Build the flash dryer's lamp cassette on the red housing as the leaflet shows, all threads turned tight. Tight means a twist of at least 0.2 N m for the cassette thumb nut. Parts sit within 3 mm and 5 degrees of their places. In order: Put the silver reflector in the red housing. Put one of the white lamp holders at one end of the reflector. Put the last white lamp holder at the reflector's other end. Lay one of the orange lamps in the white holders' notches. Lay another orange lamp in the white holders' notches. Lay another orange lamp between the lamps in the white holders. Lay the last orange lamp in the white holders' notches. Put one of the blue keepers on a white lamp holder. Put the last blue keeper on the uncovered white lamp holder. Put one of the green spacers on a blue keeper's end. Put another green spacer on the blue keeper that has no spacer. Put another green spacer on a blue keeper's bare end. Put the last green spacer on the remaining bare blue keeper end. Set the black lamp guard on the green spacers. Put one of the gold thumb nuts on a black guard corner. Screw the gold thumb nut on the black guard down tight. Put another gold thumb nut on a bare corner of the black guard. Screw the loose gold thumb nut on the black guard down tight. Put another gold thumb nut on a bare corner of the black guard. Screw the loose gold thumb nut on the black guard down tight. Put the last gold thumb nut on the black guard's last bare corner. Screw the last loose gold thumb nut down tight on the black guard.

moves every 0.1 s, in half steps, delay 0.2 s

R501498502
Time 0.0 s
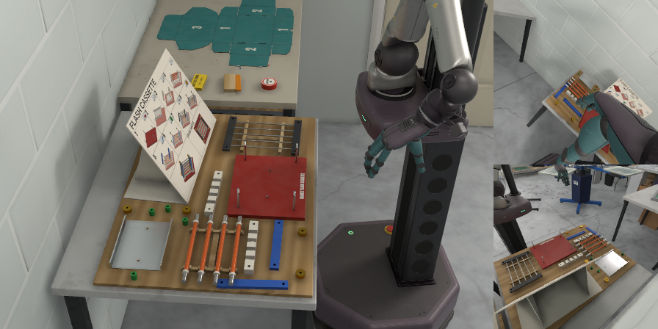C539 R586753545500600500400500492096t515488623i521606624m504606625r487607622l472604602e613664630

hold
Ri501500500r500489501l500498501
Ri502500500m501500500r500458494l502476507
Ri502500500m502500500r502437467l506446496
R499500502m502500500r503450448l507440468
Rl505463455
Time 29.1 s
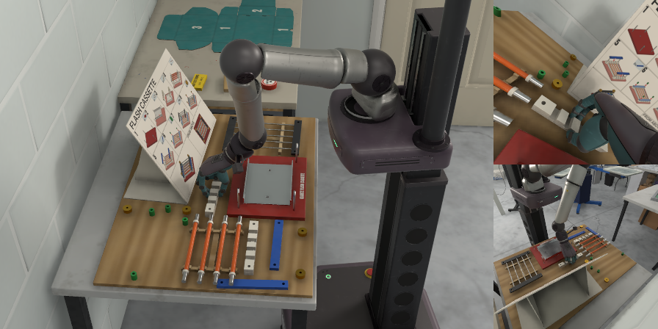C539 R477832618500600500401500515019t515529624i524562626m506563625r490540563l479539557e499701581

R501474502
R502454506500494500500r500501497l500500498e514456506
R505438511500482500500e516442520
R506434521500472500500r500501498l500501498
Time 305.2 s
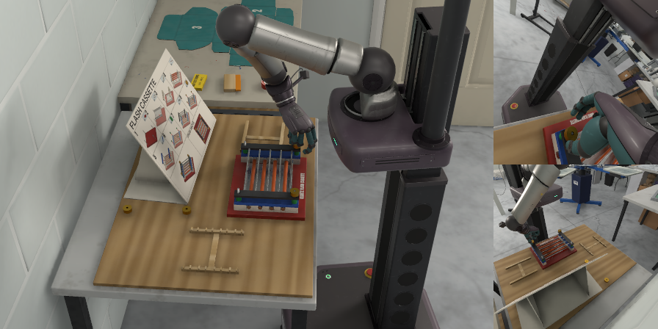C539 R542814649499600500563500423045t509512625i524572625m507572625r490541566l478539559e497697615

R516498477t505512499
Rt501515499
Rt497517499
Rt495515499
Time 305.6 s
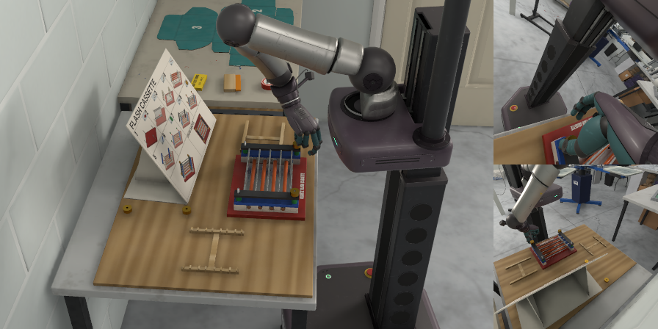C539 R546814647500600500563501422046t522511625i524572625m507572625r490541566l478539559e497697615

Rt493510499
Rt492505499
Rt491501499
R498502494t493498500
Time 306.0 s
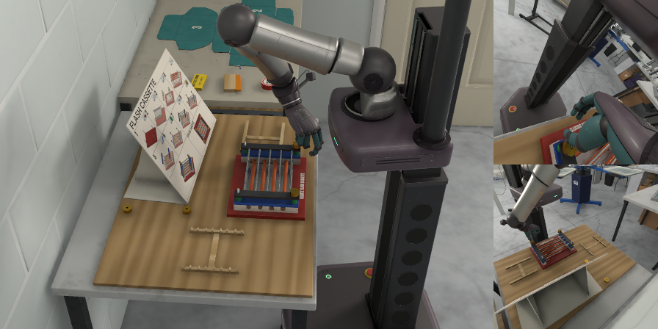C539 R546814646500600500563500422029t520529624i524572625m507572625r490541566l478539559e497697615

R497502490t495495500
R496500487t496493501
R494500485t496491501
R490500488t497491501
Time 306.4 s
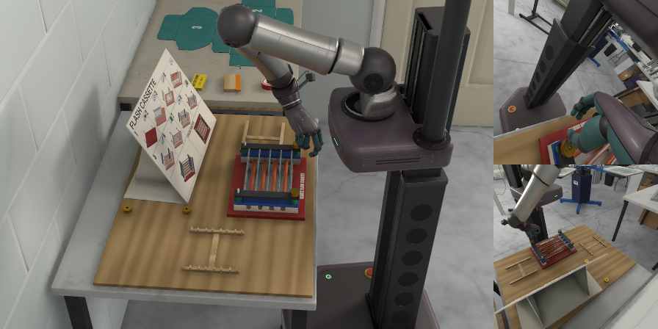C539 R546814645500600500563500422027t515530623i524572625m507572625r490541566l478539559e497696614

R488502493t497490501
R486500496t497490501
R484500496t497489501
R483500498t498488501
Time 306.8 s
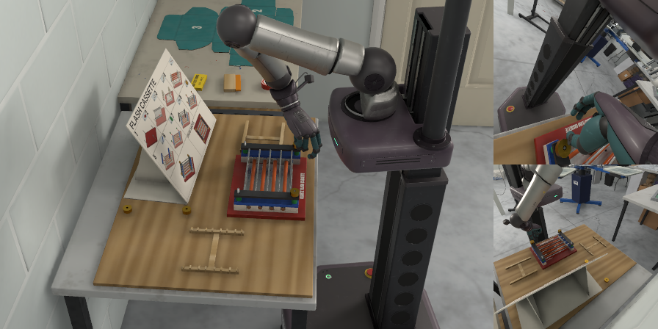C539 R545814643500600500563500422030t514527623i524572625m507572625r490541566l478539559e497696612

R485502504t498488501
R486502508t500489501
R488500510
R489500511t503494501
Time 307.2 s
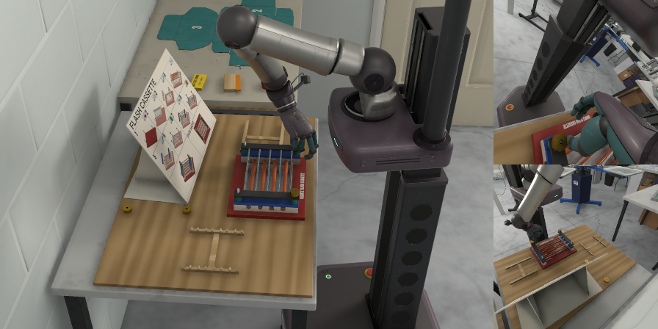C539 R542814642500600500563500423037t511520624i524572625m507572625r490541566l478539559e497695611

R493498512t504498501
R496500514t503501501
R496500516t503503500
R498500515t503504500
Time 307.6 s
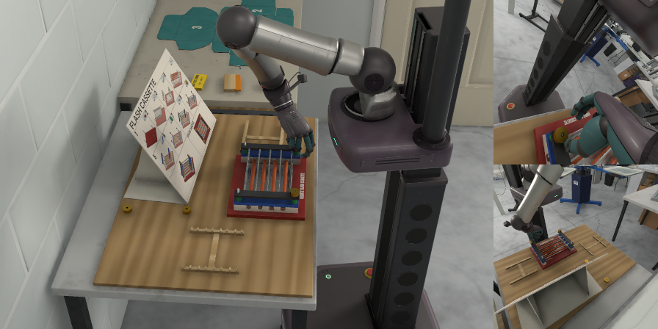C539 R540814644500600500563500423043t513514625i524572625m507572625r490541566l478539559e497696611

R500500515t503504500
R506500513t503505500
R508500512t503505499
R510498514t503505499
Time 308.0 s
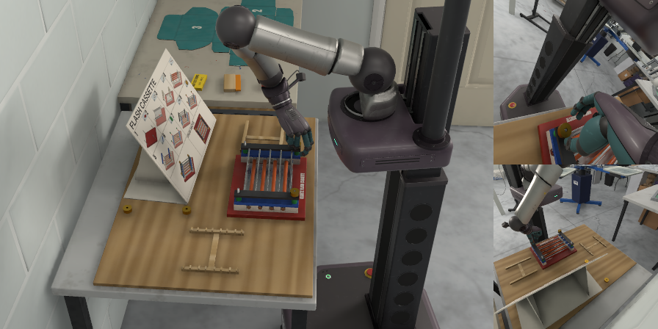C539 R539814647500600500563500423040t514517625i524572625m507572625r490541566l478539559e497696612

R512498513t504506499
R515498510
R518500505t505506499
R520500505t506507499
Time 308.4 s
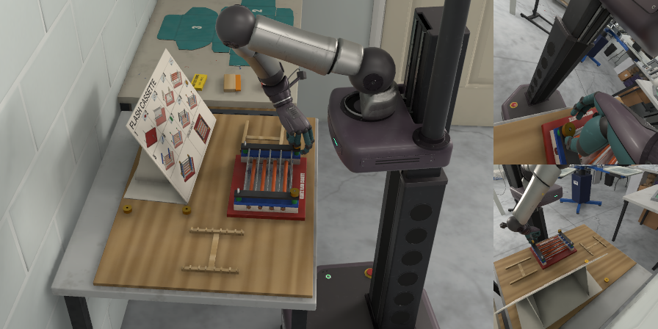C539 R540814649499600500563500423039t513519624i524572625m507572625r490541566l478539559e497697614

R522498504t507508499
R523498500t507510499
R522498496t508512499
R518500491t503512499
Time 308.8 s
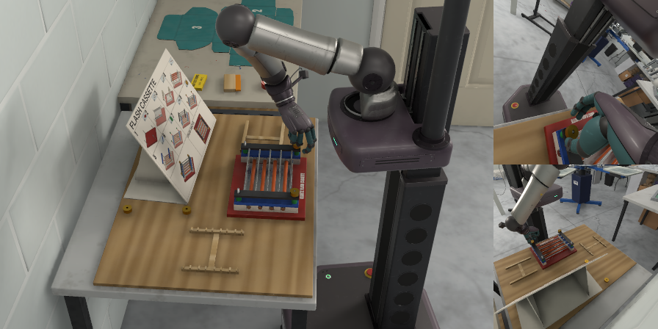C539 R542814650499600500564501423041t515517624i524572625m507572625r490541566l478539559e497697615

R516500489t500512499
R513500488t497507499
R511498487t495504499
R508498485t494501500
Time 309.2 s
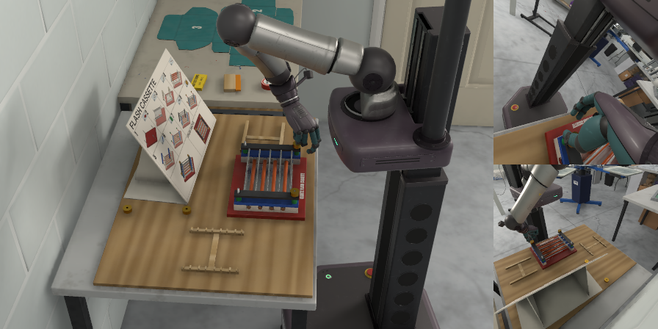C539 R545814649500600500563500422031t522527624i524572625m507572625r490541566l478539559e497697616

R506500484t494497500
R504500484t494496500
R500500484t494495500
R496500485t493495500
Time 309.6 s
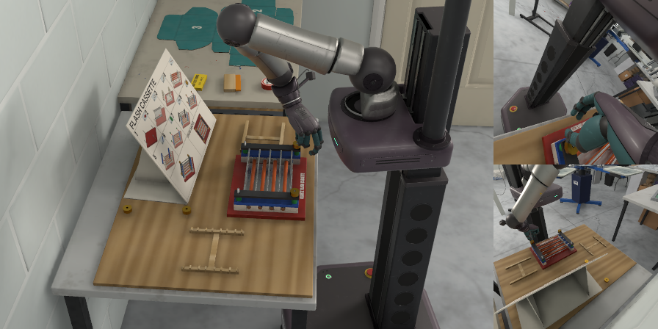C539 R546814647500600500563500422029t519528624i524572625m507572625r490541566l478539559e497697616

R491500484t492495500
R489502482t490496500
R487502485t489494501
R485502492t491493501
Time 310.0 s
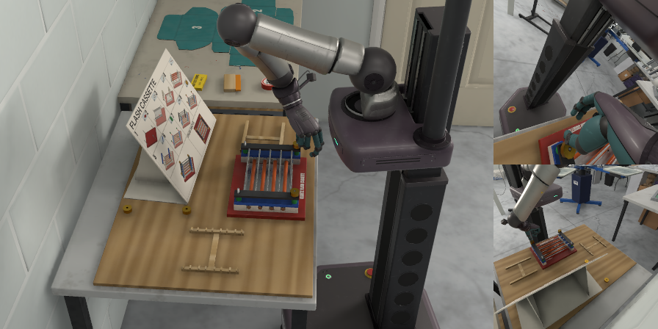C539 R546813644500600500563500422031t518526623i524572625m507572625r490541566l478539559e497696614

R484502496t492491501
R485500498t496491501
R485500498t500492501
R486500502t502493501
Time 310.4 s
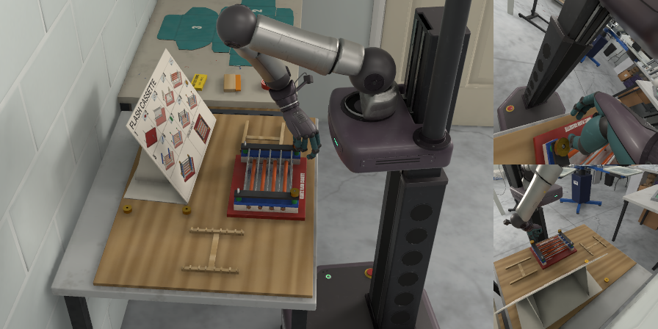C539 R544814643500600500563500422033t509524624i524572625m507572625r490541566l478539559e497696612

R487500506t504496500
R490500507t505500500
R490498509t505502500
R491498511t505502500
